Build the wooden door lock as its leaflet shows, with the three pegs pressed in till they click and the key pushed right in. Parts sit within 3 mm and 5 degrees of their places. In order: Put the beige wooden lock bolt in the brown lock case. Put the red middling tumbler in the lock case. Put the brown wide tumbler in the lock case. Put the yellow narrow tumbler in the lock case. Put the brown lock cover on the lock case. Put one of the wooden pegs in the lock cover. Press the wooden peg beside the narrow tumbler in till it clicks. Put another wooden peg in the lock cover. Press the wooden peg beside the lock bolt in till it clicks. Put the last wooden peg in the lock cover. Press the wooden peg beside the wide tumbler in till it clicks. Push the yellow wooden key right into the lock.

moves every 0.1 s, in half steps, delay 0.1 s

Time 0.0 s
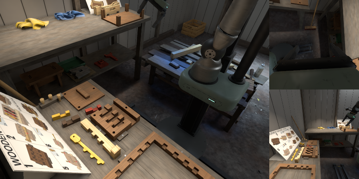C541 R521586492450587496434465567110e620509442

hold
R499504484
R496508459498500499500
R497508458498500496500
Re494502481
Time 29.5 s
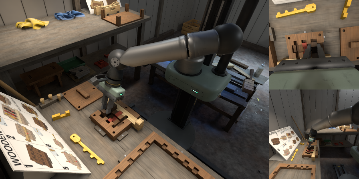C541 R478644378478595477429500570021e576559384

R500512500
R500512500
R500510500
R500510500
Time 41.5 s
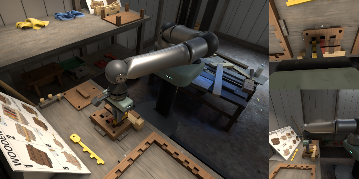C541 R492643366500600500427500569013e572576406

R498510499
R498510499
R500512500
R500512500
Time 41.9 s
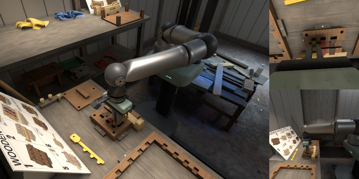C541 R492645365501600500427500569013e572577406

R500512500e497496500
R500510500e496492502
R500510500e497498500
R500510500e497498500
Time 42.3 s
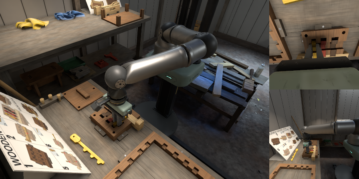C541 R492647365501600500428500569013e571576406

R500512500e497496500
R500510500e497496500
R500510500e497498500
hold
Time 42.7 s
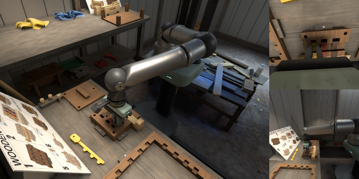C541 R492649365501600500428500569013e571576406

hold
R502502501500500500510
R502502501500500500503
hold
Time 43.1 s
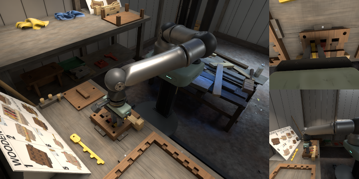C541 R492650365501600500428500569016e571576406

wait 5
R501500498
hold
hold
R498478503
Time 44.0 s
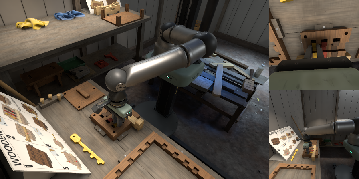C541 R492649366501600501428500569016e571576406

R490456510499500502540
R473454532495500504540
R453468555492500507540
R443480569491500508540
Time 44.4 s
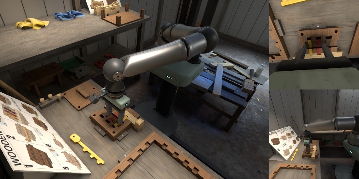C541 R486641372498600497427500569073e570570408

R440488573491500508533
R439492574491500508500
R437496577492502511500
R437496577492502511500
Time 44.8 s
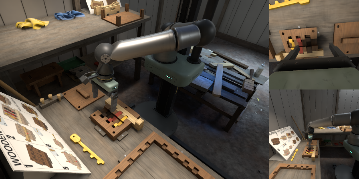C541 R472639389491599490428500569106e565564410

R437498577490500510500
R437498577490500510500
R438498576491500508500
R440502570493500510500e448492506
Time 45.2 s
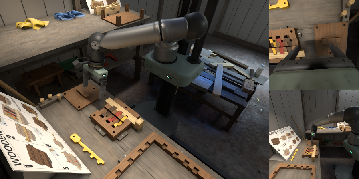C541 R456639408483597481428501569106e555559412

R443506562493500510500e452498504
R460514540495500506500
R474522521496500502500
R487520508499500502500
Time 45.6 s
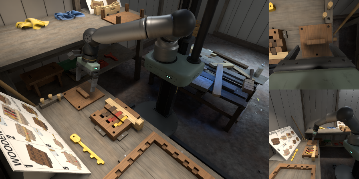C541 R448642416479595478428500569106e546560412

R494512501
R500506497
hold
hold
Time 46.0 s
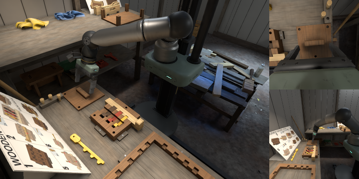C541 R448644415479595478428500569106e545561412

hold
R495516496
R492532494500502500500
R492534494
R495530494
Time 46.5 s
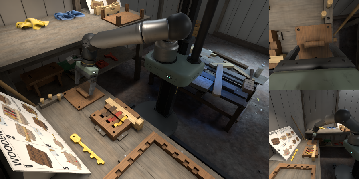C541 R447648415479595478428500570106e543564411

R494524495
R495518496
hold
hold
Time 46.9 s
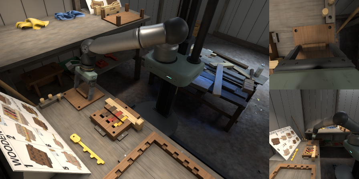C541 R446653414479595478428500570106e542566410

R500500500
hold
R500500500499500502460
R500500500499500502460
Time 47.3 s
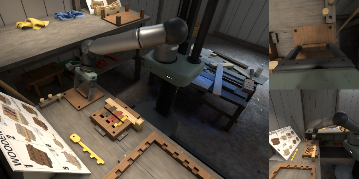C541 R446653414478595478428500570089e542566410

R500500500500500500460
R500500500500500500490
R500500500500500500490
R500500500500500500490
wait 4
R506476495
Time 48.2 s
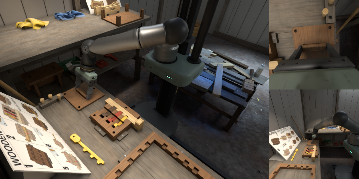C541 R446653414478595478428500570083e542566410

R514452488
R535444471
R551450453
R565462441
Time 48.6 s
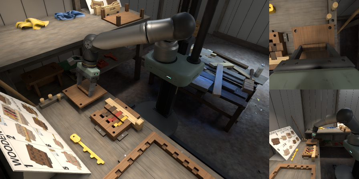C541 R453642407478595478428500570083e552560412

R571474436e577496501
R573482433e577504501
R576486432e576504505
R576486432e571504509
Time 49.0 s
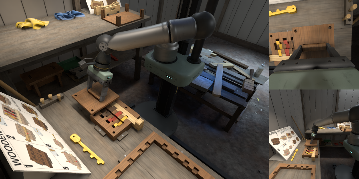C541 R469637393478595478428500570083e570560412

R576488432e568508509
R572496434
R565504441
R546516459
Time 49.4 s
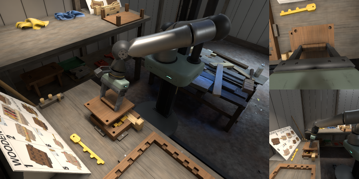C541 R487637377478595478428499570083e584562414

R526526475
R511524488
R504514498
R499506502
